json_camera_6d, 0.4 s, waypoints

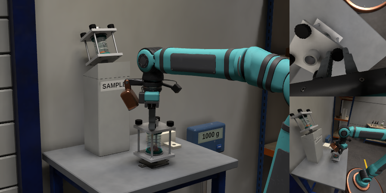R 25 98 1416, 0 98 19, -6 19 -98, 24. Camera 529, 1 -98 -19
{"arm": {"position": [0.025, 0.098, 1.416], "rotation": [0.998, 0.016, -0.058, -0.060, 0.193, -0.979], "gripper": 0.024}}

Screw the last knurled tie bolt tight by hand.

{"arm": {"position": [0.026, 0.098, 1.416], "rotation": [0.478, 0.177, -0.860, -0.878, 0.085, -0.471], "gripper": 0.000}}
